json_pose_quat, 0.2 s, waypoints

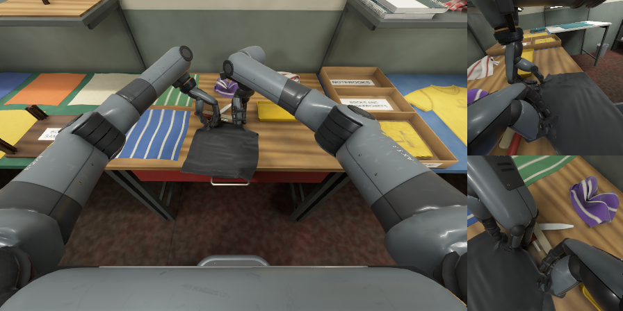R 628 -17 813, -64 0 -76, 75 19 -63, 12, tips 17 33 124, 25 61 125, 6 61 125, -14 61 121. L 617 96 817, -46 0 -89, -21 97 11, 7, tips 17 -37 122, 25 -60 124, 6 -60 124, -13 -57 121. Base. Head 0 55. Camera 122 0 1304, 57 0 -82, 0 -100 0
{"right": {"position": [0.628, -0.017, 0.813], "rotation": [0.264, -0.599, -0.724, 0.218], "gripper": 0.012, "thumb": [0.017, 0.033, 0.124], "index": [0.025, 0.061, 0.125], "middle": [0.006, 0.061, 0.125], "ring": [-0.014, 0.061, 0.121]}, "left": {"position": [0.617, 0.096, 0.817], "rotation": [0.238, 0.117, -0.964, -0.027], "gripper": 0.007, "thumb": [0.017, -0.037, 0.122], "index": [0.025, -0.060, 0.124], "middle": [0.006, -0.060, 0.124], "ring": [-0.013, -0.057, 0.121]}, "base": [0.000, 0.000, 0.000], "head": [-0.001, 0.959]}

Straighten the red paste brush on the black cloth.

{"right": {"position": [0.628, -0.017, 0.814], "gripper": 0.018, "thumb": [0.017, 0.030, 0.124], "index": [0.025, 0.064, 0.125], "middle": [0.006, 0.064, 0.125], "ring": [-0.014, 0.064, 0.121]}, "left": {"position": [0.618, 0.096, 0.818], "gripper": 0.001, "thumb": [0.017, -0.040, 0.121], "index": [0.025, -0.059, 0.124], "middle": [0.006, -0.060, 0.123], "ring": [-0.013, -0.059, 0.121]}, "head": [0.003, 0.961]}
